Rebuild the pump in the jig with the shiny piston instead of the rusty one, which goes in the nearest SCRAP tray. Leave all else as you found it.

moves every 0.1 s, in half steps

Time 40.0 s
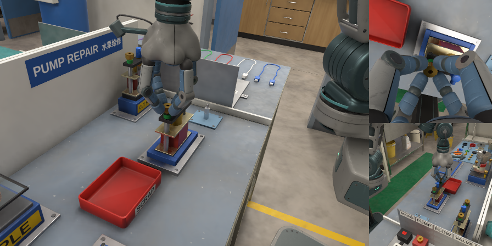C532 R498568371500600500577500563017t500482658i518500658m500519658r481500658e567480375

R500500500500436500500t500505497i491500495m500491495r508500496
R500500502500400500500t500511494i482500490m500481490r516500491
R500500502500382500500t500516492i475500486m500475486r523500486
R500500500500378500500m500477487
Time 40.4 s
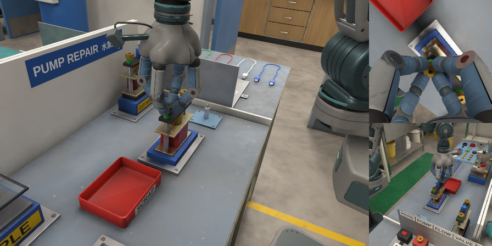C532 R498568371500600500525500597014t500484656i517500657m500517657r484500657e567480377

R500498500500378500500
R500498500500378500500t500514493
R500498500498376500500
R500498500498376500500
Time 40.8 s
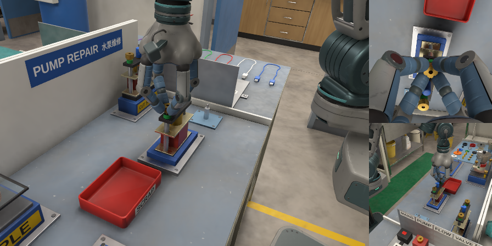C532 R499568371500600500439500580014t500484656i517500657m500517657r484500657e567481380

R500498500500378500500
R500498500500378500500
R500498500500378500500
R500498500500378500500
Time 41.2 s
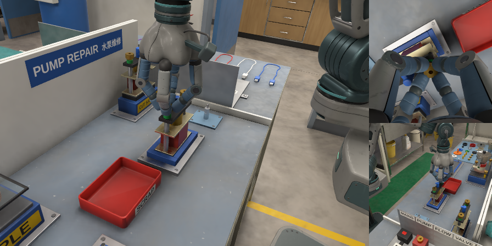C532 R499568371500600500400500502014t500484657i517500657m500517657r484500657e567482383

R500498500500376500500
R500498500500376500500
R500498500500378500500
R500498500500378500500
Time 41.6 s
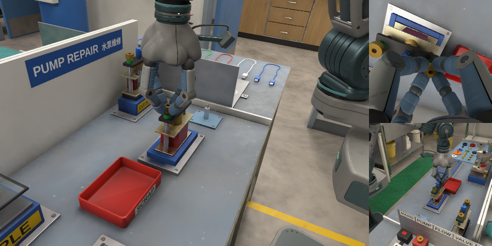C532 R498568371499600500436500423014t500484657i517500657m500517657r484500657e567483385

R500498500500378500500
R500498500500378500500
R500498500500376500500
R500500500500376500500
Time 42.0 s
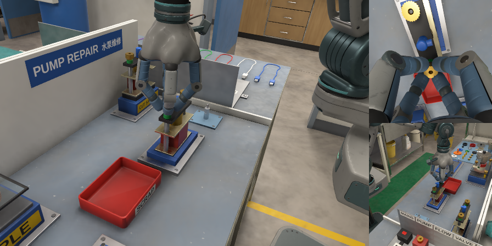C532 R498568371500600500520500402014t500484656i517500657m500517657r484500657e566484387

R500500500500378500500
R502498500500378500500
R502496500500378500500
R500496500500386500500
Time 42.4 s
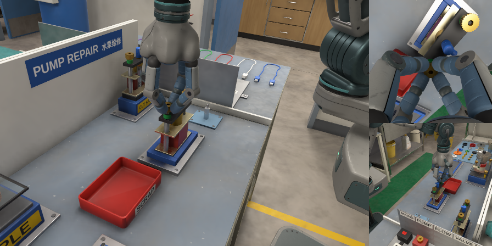C532 R499567371500600500589500455014t500484657i517500657m500517657r484500657e566485388

R500498500500428500500
R500500500500472500500
hold
hold
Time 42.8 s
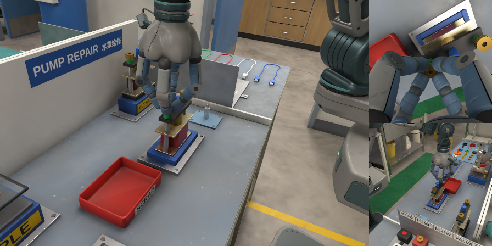C532 R498567371500600500599500486014t500484656i517500657m500517657r484500657e566485388

hold
hold
R500486500
R505476497500506500500
R524478485500530500500m499477487
